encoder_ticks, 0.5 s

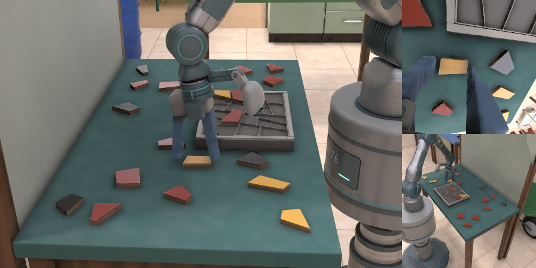R joints 0 33 108 8 48 -61, 514 29 33, -16 10 -98, -80 56 19, 65. Torso joints 140. Base. Camera 870 1006 604, -29 -85 -45, -94 33 -2
2044,2423,3279,2140,2595,1359,65,140,0,0,2048

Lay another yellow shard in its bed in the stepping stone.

2041,2435,3281,2143,2580,1359,65,140,0,0,2048
